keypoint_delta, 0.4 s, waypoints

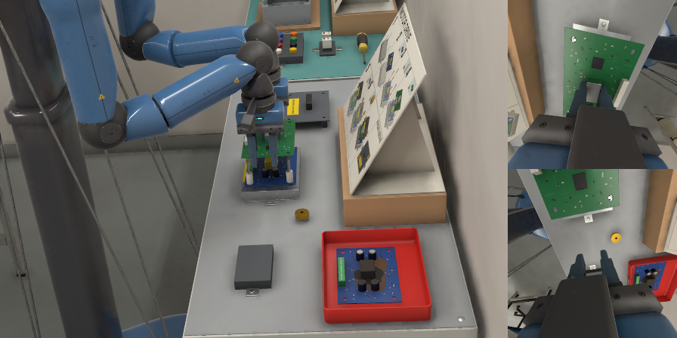R -54 846 1551, 0 100 0, 100 0 -6, 31. L -40 865 1714, 0 100 0, -100 0 6, 23. Base. Camera 987, -4 49 87, 100 9 0

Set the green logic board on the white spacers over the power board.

R500500500 L500507500523500499477500501 B500500500
